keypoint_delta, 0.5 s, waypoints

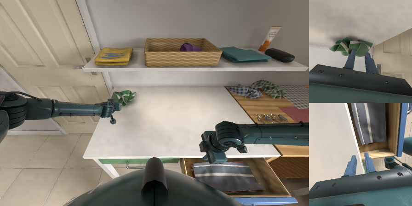R 225 507 205, 0 99 11, 1 11 -99, 24. L -269 513 540, -13 57 81, -99 -11 -8, 27. Base. Head 0 43. Camera 1401, 0 68 73, 100 0 0

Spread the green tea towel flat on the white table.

R500500500 L569501514489497498497500501 B500500500 E501499
